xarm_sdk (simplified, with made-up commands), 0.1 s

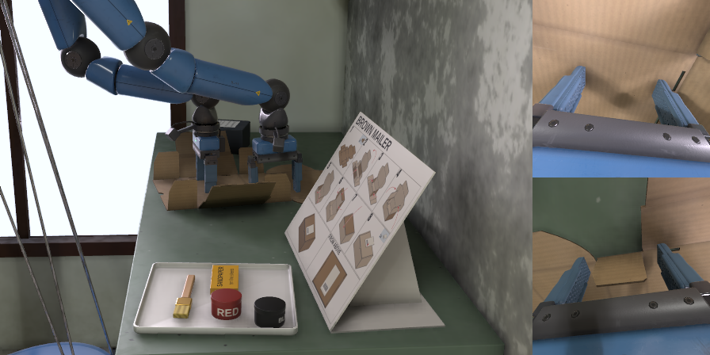R 605 -94 37, 5 0 -100, -100 -4 -5, 94. L 466 57 15, 1 0 -100, -4 100 0, 94. Base. Camera 160 -1714 593, 24 92 -30, 97 -25 2
right.set_servo_cartesian([605.0, -94.4, 36.9, -177.1, 0.1, -87.9])
right.set_gripper_position(850)
left.set_servo_cartesian([465.9, 56.8, 14.8, -180.0, 0.3, -178.0])
left.set_gripper_position(850)
base.move(0.0, 0.0, 0.0)

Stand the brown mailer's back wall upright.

right.set_servo_cartesian([606.8, -94.5, 34.4, -177.3, 0.1, -87.9])
left.set_servo_cartesian([464.3, 58.1, 2.7, -179.7, 0.2, -178.0])
base.move(0.0, 0.1, 0.0)
